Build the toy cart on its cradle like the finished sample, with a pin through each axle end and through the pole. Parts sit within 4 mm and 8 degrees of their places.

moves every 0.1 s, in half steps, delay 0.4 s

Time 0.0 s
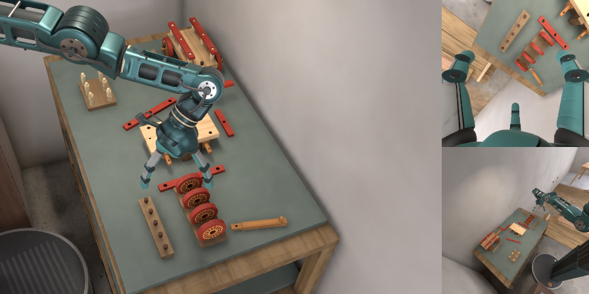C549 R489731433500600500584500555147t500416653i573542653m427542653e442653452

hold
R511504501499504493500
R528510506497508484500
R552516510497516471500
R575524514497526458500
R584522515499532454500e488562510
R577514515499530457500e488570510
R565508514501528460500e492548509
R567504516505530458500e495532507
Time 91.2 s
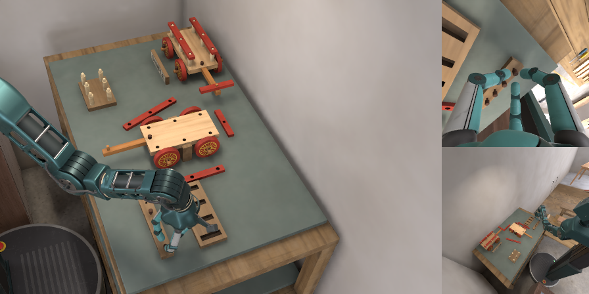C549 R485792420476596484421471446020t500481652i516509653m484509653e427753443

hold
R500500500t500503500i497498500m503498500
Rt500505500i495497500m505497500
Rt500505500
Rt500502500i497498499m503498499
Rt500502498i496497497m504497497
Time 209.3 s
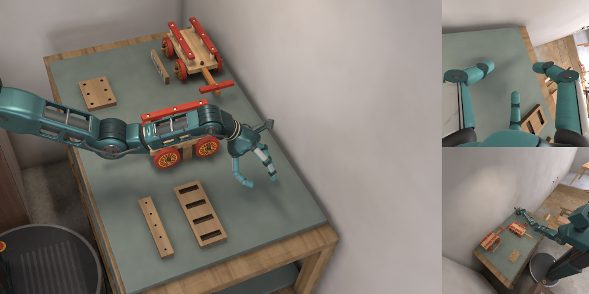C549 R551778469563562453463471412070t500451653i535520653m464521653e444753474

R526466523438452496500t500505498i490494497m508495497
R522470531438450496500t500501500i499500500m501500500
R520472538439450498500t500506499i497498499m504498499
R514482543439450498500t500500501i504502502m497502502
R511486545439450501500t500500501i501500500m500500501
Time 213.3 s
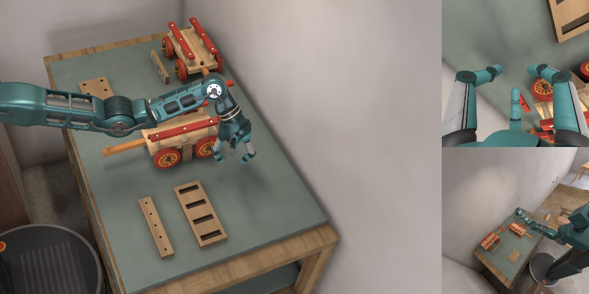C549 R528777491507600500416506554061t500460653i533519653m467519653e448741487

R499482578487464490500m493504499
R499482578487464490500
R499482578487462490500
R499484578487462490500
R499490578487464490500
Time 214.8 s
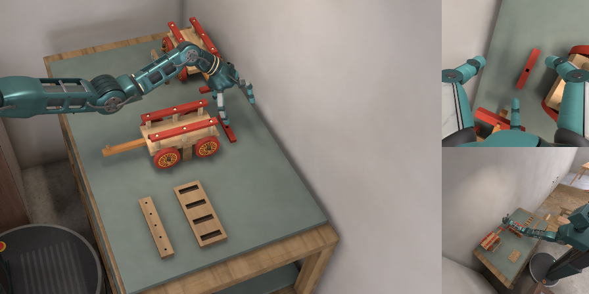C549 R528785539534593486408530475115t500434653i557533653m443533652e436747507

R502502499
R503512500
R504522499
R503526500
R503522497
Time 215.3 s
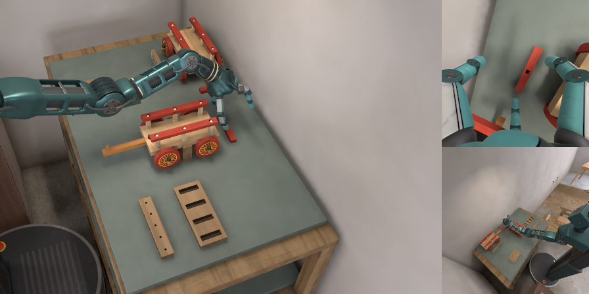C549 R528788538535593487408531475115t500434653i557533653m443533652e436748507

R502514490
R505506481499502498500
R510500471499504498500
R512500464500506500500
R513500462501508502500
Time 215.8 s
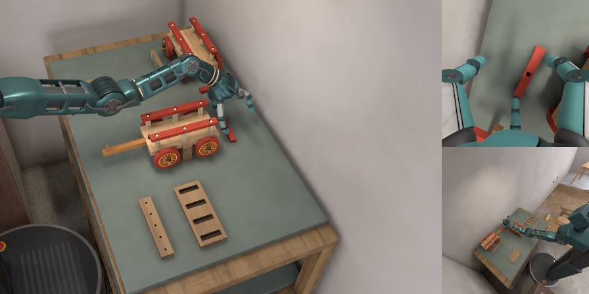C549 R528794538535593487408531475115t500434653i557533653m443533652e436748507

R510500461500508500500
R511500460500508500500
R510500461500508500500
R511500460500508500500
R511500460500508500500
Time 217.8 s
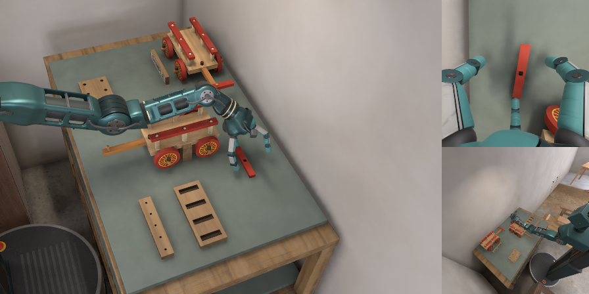C549 R540794500530593479405531498115t500434653i557533653m443533652e443749491

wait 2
R498490504
R497478505t500504499i499499499m503498500
R497472505t500509499i494496499m508495500
R498474504t500512500i490494500m511494501
R500484503i489494500m511494500
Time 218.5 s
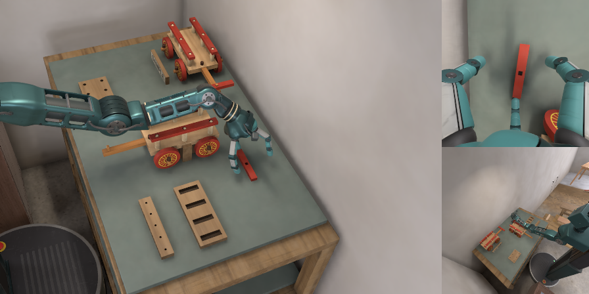C549 R540793498530593478405531499115t500434653i557533653m443533652e443749490

Rt500505500i489494500m511494500
Rt500503500i490494500m510494500
Rt500505500i490494500m509495500
Rt500507500i496498500m504498500
R500496500t500511500i496498500m503498500
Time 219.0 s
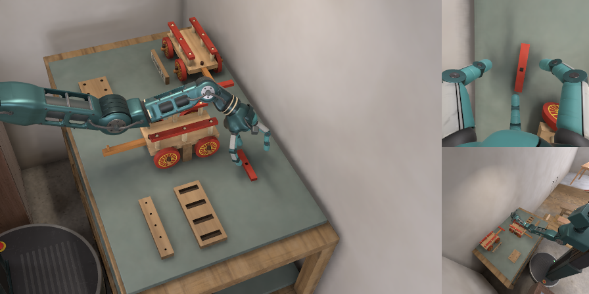C549 R540788499531593478405531499087t500447653i545526652m456525652e443748491

R500486500t500503499i495497499m505497499e501484502
R500470500t500501500i499500500m501500500e501466502
R500458500t500501500i500500501m501500500e500456500
R499460498t500506499i496497499m505497499e500458500
R499474498t500503500i499500500m499500500e502474499
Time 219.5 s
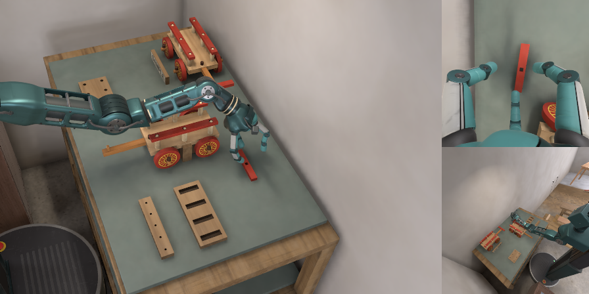C549 R540787499530593478405531499066t500457652i535520652m465520652e443747491

Rt500502500
R500500500
hold
hold
R507502492502498493500
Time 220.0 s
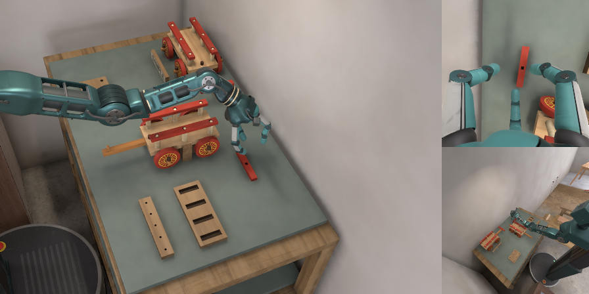C549 R540780499530593478405531499062t500460652i534519652m466519652e443739491

R515508483504494486500
R525520470508488478500
R534522462510484471500
R536526456511482466500
R534522460511482468500
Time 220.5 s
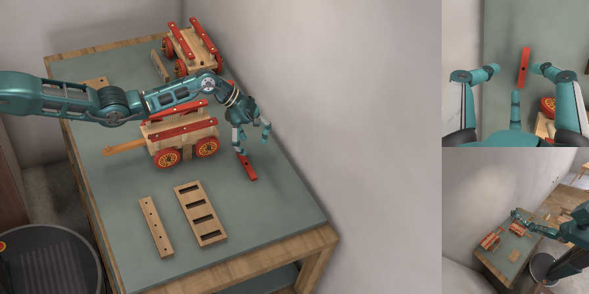C549 R541780498535592480406535498063t500460652i534520652m465520652e442742489

R525522470507488484500
R516520482504492502500
R508518494502496512500
R503512497498500514500
R500506500498500510500
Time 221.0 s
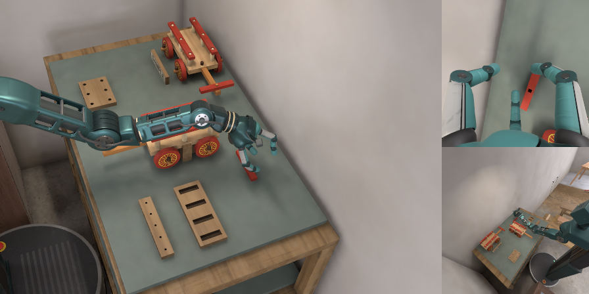C549 R550786489557582494418556490063t500460652i534520652m465520652e438753479

hold
hold
hold
R500512500
R500524500
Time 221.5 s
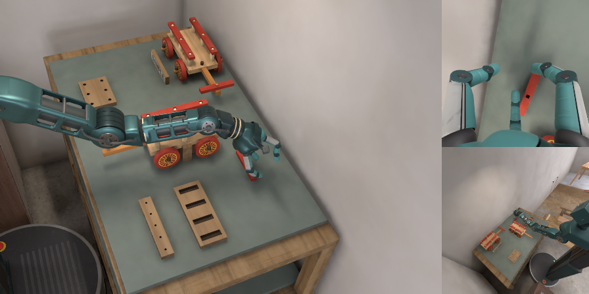C549 R551789488550586494414549488063t500460652i534520652m465520652e441748478

R500530500
R500524500
R500520500
R499518498
R492512496500500503500
R483504495498502504500
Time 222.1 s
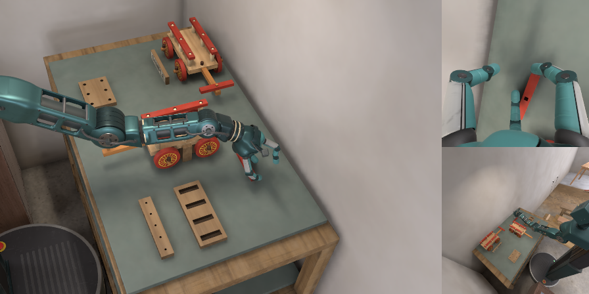C549 R551793488550586494414549488063t500460652i534520652m465520652e442747478

R477500493497504505500
R472500491496506508500
R471500490495508509500
R471498490495508509500
R471498493495508509500
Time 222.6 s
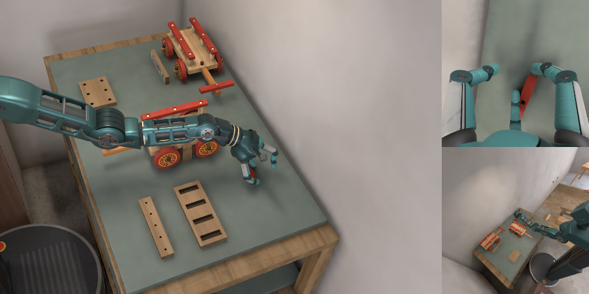C549 R549796487548587493413547488063t500460652i534520652m465520652e440750478

R470500491495508509500
R471500493493508511500
R472500491493508511500
R472500491495508509500
R474500490495508509500
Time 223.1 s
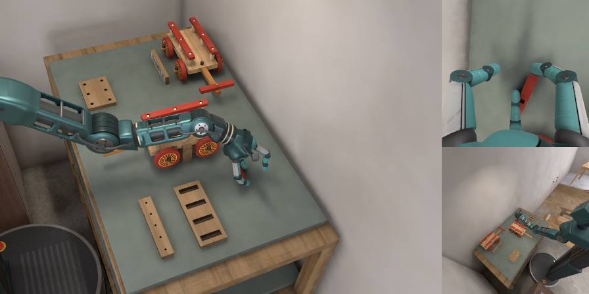C549 R541796484541590487409540492063t500460652i534520652m465520652e436755479

R479500494495506507500
R486498496497504505500
R490500498
hold
hold
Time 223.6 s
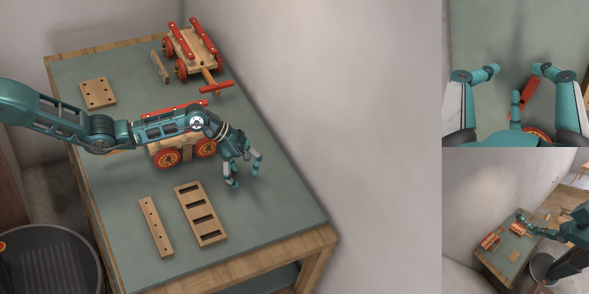C549 R534796482532592480405532497063t500460652i534520652m465520652e434757480

hold
R504482502501502502500t500505500i495497500m504497500
R505468503504502502500t500510500i490495500m509495500
R501470507513506507500t500511500i490494500m510494500
R492486509523512512500t500510500i494497500m510494500
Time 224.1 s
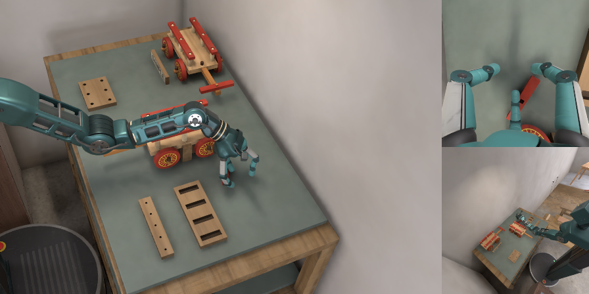C549 R532796481530593478405531498063t500460652i534520652m465520652e434757480

R490492510530514515500t500503500i496497499m504498499
R489496512533514515500i498499500m501500500
R489496512533514515500t500501500i498499500m501499500
R489496512533516515500t500506499i494496498m507496498
R486496511532514518500t500500501i499500500m501500500
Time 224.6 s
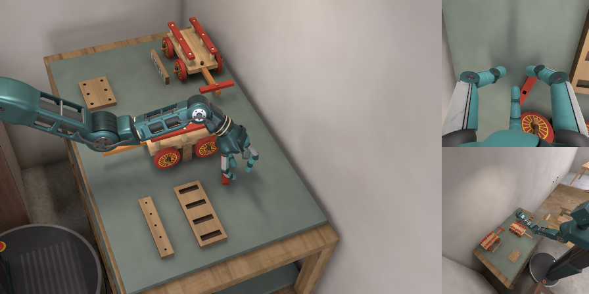C549 R531791484522597490403523508037t500473652i524514652m477513652e438753479

R486496511532514518500t500503499i494497498m505497498
R488494510533514515500t500499500i502501501m498501501
R489496512533516515500
R489496512533516515500t500499501
R489496512531514516500
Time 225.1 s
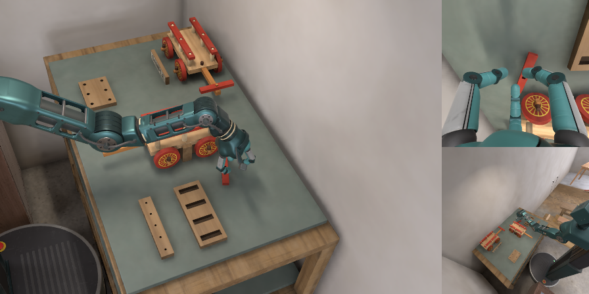C549 R528790487509598516403504525030t500475652i520511651m480512651e442748475

R486500511531514516500
R488500510530514515500
R491510508522510511500
R494518505513506507500
R497516503507502502500
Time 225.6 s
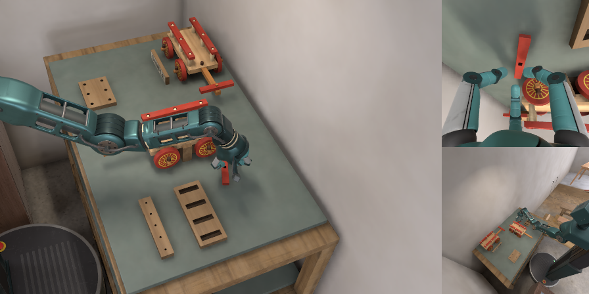C549 R524789491500591542408483536033t500475653i522512652m479512652e444746470

hold
R500502500500500500500
hold
hold
R500514500
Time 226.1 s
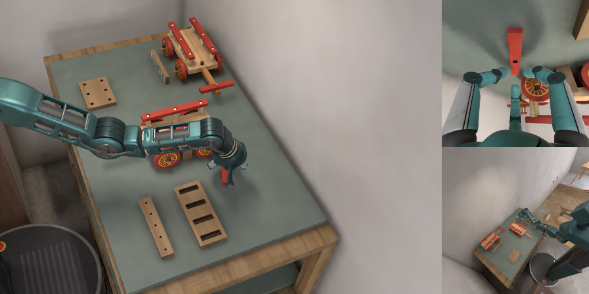C549 R523792492497585553411474538033t500475653i522512652m479512652e443746468

R500528500t500503500i498499500m501499500
R498538501t500505500i496498500m503498500
R500534500t500505500
R500522500t500505500i496498500m503498500
R500508500t500504500i496498500m503498500
Rt500499500i501500500m503498500
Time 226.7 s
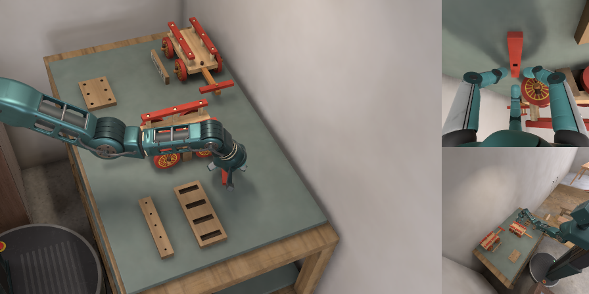C549 R523796493497585553411473538031t500477653i521512652m479512652e443747468

Rt500499500m504498501
Rt500505498i494497497m504498498
Rt500510496i488493495m508496495
R500500500t500509497
R501488502m504498498
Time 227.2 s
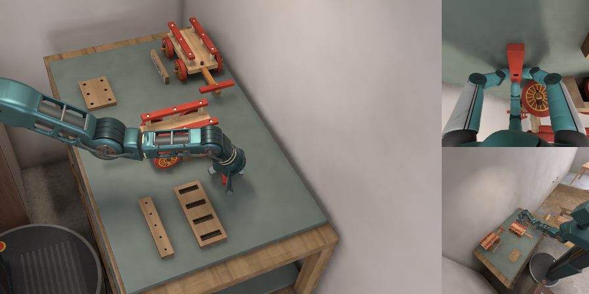C549 R523799493497585553411473538022t500481653i519511653m484509652e443747468

R505478503t500504498i494496497m498501501
R512476508
R516484510
R512490508t500505498
hold
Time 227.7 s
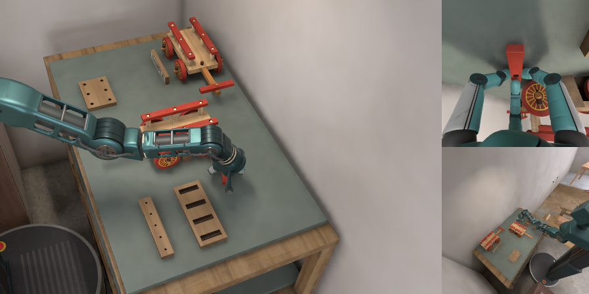C549 R523797493497585553411473538015t500483652i517510652m491505648e443746468

hold
hold
hold
R500492500e500490500
R500478500e500476500
R500460500e500460500
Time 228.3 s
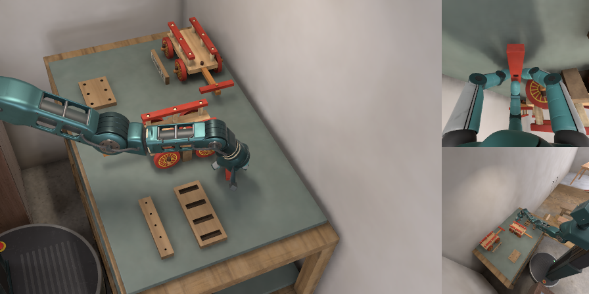C549 R525795494497585553411473538017t500482652i517510652m489507649e445743469

R500448500e500454500
R500442500e502452499
R500446500e500454500
R500454500e500454500
R500456500e500454500
R500454500e500454500
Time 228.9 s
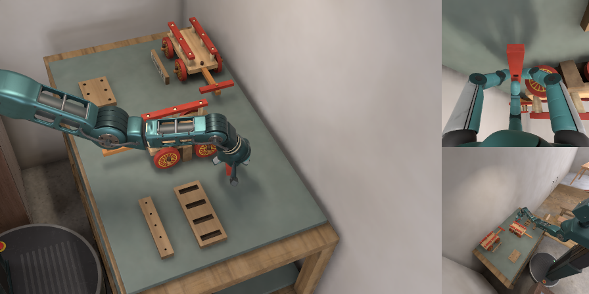C549 R525786494497585553411473538017t500482652i517510652m489507649e445734469

R500454500e500456500
R500458500e500458500
R500470500e500460500
R500484500e500472500
Re500488500
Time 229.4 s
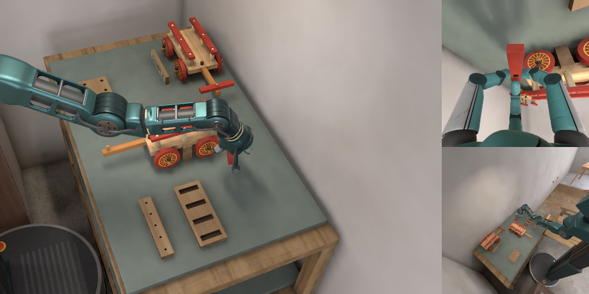C549 R525774494497585553411473538017t500482652i517510652m489507649e446722469

hold
hold
hold
R493480501
R482464499500498500500
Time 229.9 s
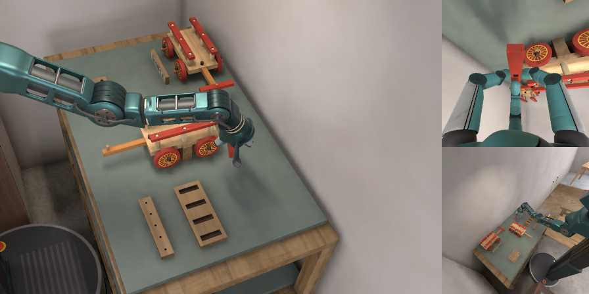C549 R525769494497585553411473538017t500482652i517510652m489507649e446716469

R452466500500494500500
R419480498500490500500t500506498i493496497m501500500
R396492499500488500500t500508497i491495496m502499499
R389498499502486499500i490494495m503498498
R389502499501486502500t500509496i488493495m504498498
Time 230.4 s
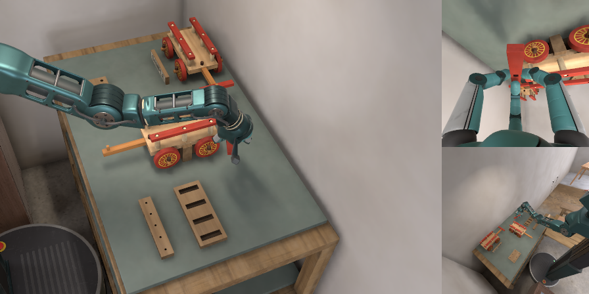C549 R521764494497585552411474537017t500482652i517510652m489507649e442721469

R388504498501486502500t500510496i487492494m504497498
R389502497501486502500t500511495i486492493m504498498
R391504498501486502500
R389502499500486500500t500510495i487492493
R388502498500486500500
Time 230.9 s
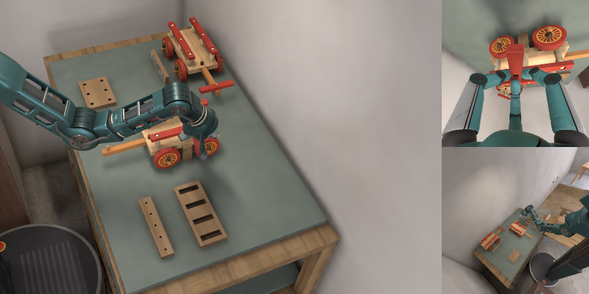C549 R494763494492585552407475527013t500483652i517510652m493504647e425742468

R388502498501486502500m499500500
R389504499501486502500
R389504499501486502500
R391502498498486501500
R399508499498486501500
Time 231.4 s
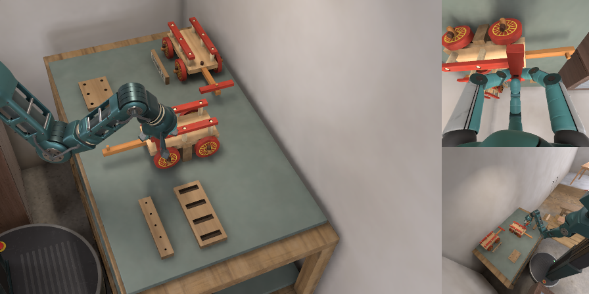C549 R466763493487585551404476517011t500483652i517510652m495503646e406753467

R410516500501488502500
R440528499501492502500t500508496i488493494m499501501
R470536498t500505498i493496497m495503504
R492528499t500504498i494497497m494504504
hold
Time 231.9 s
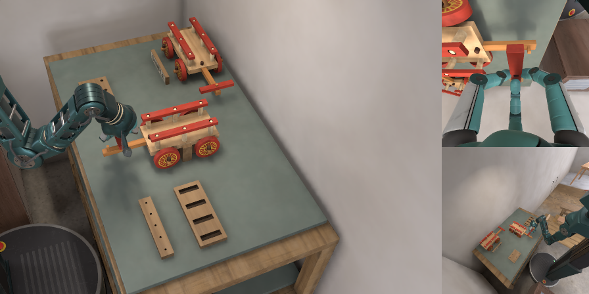C549 R439765493482585549403476506012t500483652i517510652m494503646e387759466

hold
R500500500
hold
R500506500
R500514500501500502500
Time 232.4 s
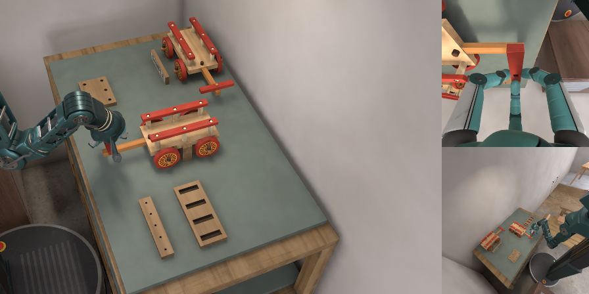C549 R435770493481585549403476505017t500482652i517510652m488507650e380760466

R501518502
R503520500500502503500
R502518499500502503500
R502516499
R500514500501500502500
R500512500
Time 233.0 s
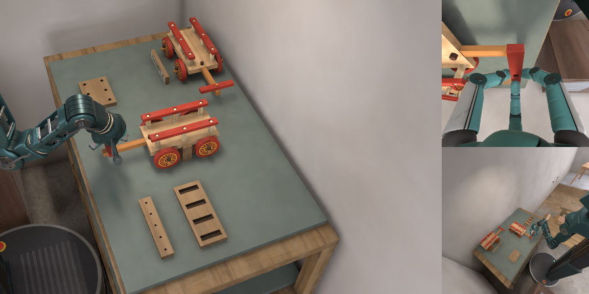C549 R436774493480585549403474505017t500482652i517510652m488507650e378761466

R500512500
R501510502
R500510500
R500508500
hold
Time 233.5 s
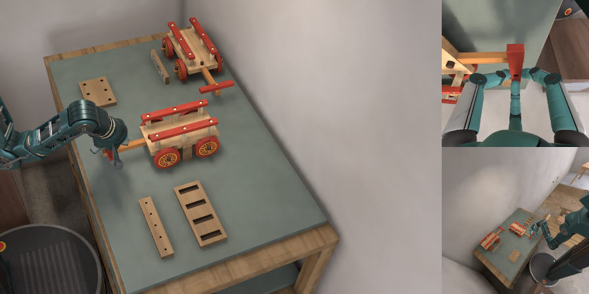C549 R436777493479584550404473505017t500482652i517510652m488507650e376761466

hold
R500500500
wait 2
R500504500
R501510502
R501514502
R501514502t500504499i495497498
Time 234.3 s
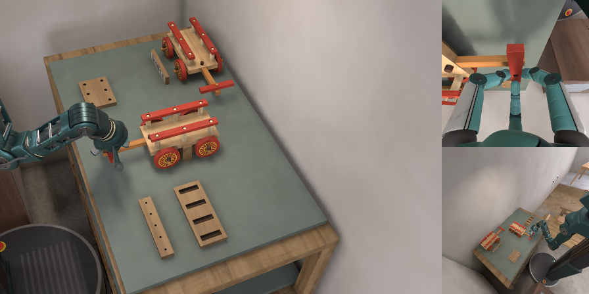C549 R436779493479584550404473505017t500482652i517510652m488507650e375761466

Rt500501500i498499499
R501504502498500501500t500499500i501500500
Rt500499500m499501500
Rt500498500i501501500m498501500
Rt500497500i501501500m497502500
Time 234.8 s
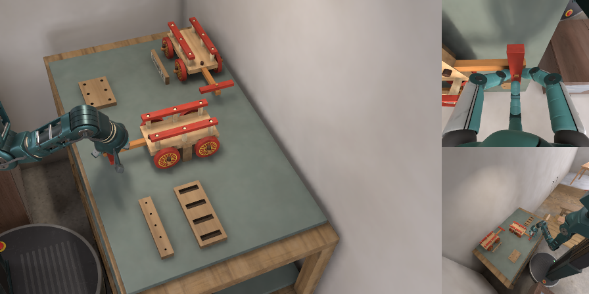C549 R436782493479584550404473505018t500482653i518510652m488507650e374761466

R500498500t500493500i504502500m495503501
R499482498t500492500m494504501
R499462496t500493500i502501500m494503502
R501436494503500495500t500498500
R503420487504500489500t500498500i502501500m495503501
